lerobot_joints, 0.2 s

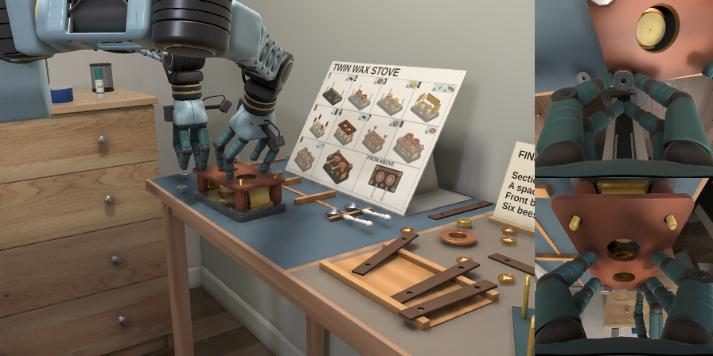R joints 93 62 -109 108 -70 57 34, 439 -169 911, -2 46 -89, -100 -5 0, 60, tips 19 -38 132, 19 38 131, -19 37 131, -19 -38 131. L joints 86 6 -98 94 -95 82 -10, 376 -66 902, 0 -1 -100, -16 -99 0, 18, tips 18 16 131, 19 -18 131, -19 -5 127, -19 6 127. Torso joints 700. Base. Camera -62 -1103 1179, 49 83 -27, 85 -52 -3
{"right_j1.pos": 93.5, "right_j2.pos": 61.7, "right_j3.pos": -108.9, "right_j4.pos": 108.1, "right_j5.pos": -69.8, "right_j6.pos": 56.7, "right_j7.pos": 33.9, "right_grip.pos": 54, "right_thumb_x.pos": 18.8, "right_thumb_y.pos": -38.2, "right_thumb_z.pos": 131.5, "right_index_x.pos": 18.6, "right_index_y.pos": 38.0, "right_index_z.pos": 131.3, "right_middle_x.pos": -18.6, "right_middle_y.pos": 37.4, "right_middle_z.pos": 131.5, "right_ring_x.pos": -18.6, "right_ring_y.pos": -38.2, "right_ring_z.pos": 130.8, "left_j1.pos": 85.8, "left_j2.pos": 5.8, "left_j3.pos": -97.5, "left_j4.pos": 94.3, "left_j5.pos": -94.9, "left_j6.pos": 82.1, "left_j7.pos": -10.3, "left_grip.pos": 16, "left_thumb_x.pos": 18.3, "left_thumb_y.pos": 16.4, "left_thumb_z.pos": 130.7, "left_index_x.pos": 18.6, "left_index_y.pos": -17.8, "left_index_z.pos": 131.0, "left_middle_x.pos": -18.6, "left_middle_y.pos": -5.3, "left_middle_z.pos": 126.7, "left_ring_x.pos": -18.6, "left_ring_y.pos": 5.9, "left_ring_z.pos": 126.6, "t1.pos": 700.0, "forward.pos": 0.0, "left.pos": 0.0, "turn_left.pos": 0.0}

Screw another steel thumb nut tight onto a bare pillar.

{"right_j1.pos": 91.4, "right_j2.pos": 61.2, "right_j3.pos": -109.5, "right_j4.pos": 107.1, "right_j5.pos": -69.5, "right_j6.pos": 54.5, "right_j7.pos": 32.3, "right_grip.pos": 40, "right_thumb_x.pos": 19.7, "right_thumb_y.pos": -33.4, "right_thumb_z.pos": 131.8, "right_index_x.pos": 18.6, "right_index_y.pos": 30.3, "right_index_z.pos": 132.2, "right_middle_x.pos": -18.6, "right_middle_y.pos": 37.8, "right_middle_z.pos": 131.5, "right_ring_x.pos": -18.6, "right_ring_y.pos": -38.0, "right_ring_z.pos": 131.2, "left_j1.pos": 86.6, "left_j2.pos": 7.4, "left_j3.pos": -98.1, "left_j4.pos": 94.2, "left_j5.pos": -93.8, "left_j6.pos": 81.4, "left_j7.pos": -48.7, "left_grip.pos": 3, "left_thumb_x.pos": 18.4, "left_thumb_y.pos": -0.3, "left_thumb_z.pos": 124.0, "left_index_x.pos": 18.6, "left_index_y.pos": 7.0, "left_index_z.pos": 119.8, "left_middle_x.pos": -18.6, "left_middle_y.pos": 5.0, "left_middle_z.pos": 121.2, "left_ring_x.pos": -18.6, "left_ring_y.pos": -4.6, "left_ring_z.pos": 121.1, "t1.pos": 698.6, "forward.pos": 0.0, "left.pos": 0.0, "turn_left.pos": 0.0}
